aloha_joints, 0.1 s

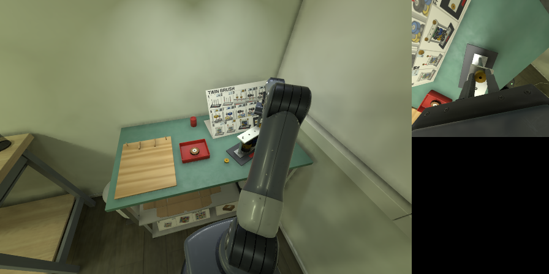R joints 35 52 52 0 77 2, 540 -333 986, -1 1 -100, -60 -80 0, 25. Torso joints 516. Base. Head -16 46. Camera 17 131 1543, 67 -19 -72, -28 -96 0
[0.607, 0.910, 0.903, 0.000, 1.346, 0.038, 0.23, 0.516, 0.000, 0.000, 0.000, -0.279, 0.802]

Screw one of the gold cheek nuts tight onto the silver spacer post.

[0.609, 0.911, 0.902, 0.000, 1.335, 0.533, 0.15, 0.516, 0.000, 0.000, 0.000, -0.282, 0.801]
